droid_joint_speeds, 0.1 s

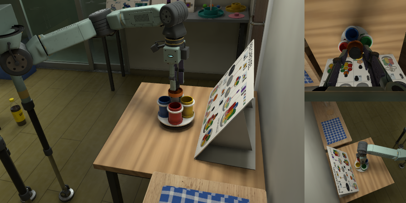R joints -32 100 80 72 83 102 158, 828 -53 177, 0 -1 -100, 34 94 -1, 43. Torso joints 618. Camera 822 -896 662, -8 83 -56, 100 5 -7

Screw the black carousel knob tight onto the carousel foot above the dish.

[-0.14, 0.29, 0.10, 0.17, -0.37, -0.04, -0.50, 0.50, 0.014]
